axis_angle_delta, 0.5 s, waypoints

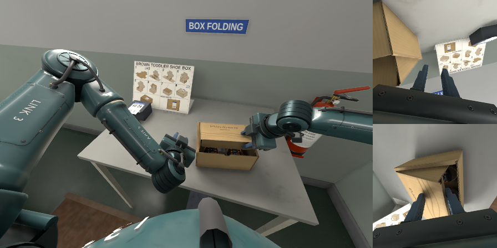R 479 -161 151, 41 21 -89, -90 -4 -43, 46. L 443 85 159, 92 5 -39, 13 90 42, 30. Base. Head 9 41. Camera 112 13 526, 74 11 -66, 15 -99 0

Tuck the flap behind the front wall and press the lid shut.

right position: -0.3 -0.1 -1.0; rotation: 0.10 -1.00 0.01 2.9; gripper: 4.5
left position: 1.2 1.5 -0.3; rotation: 0.90 -0.11 -0.43 5.9
base: 0.0 0.0 0.0
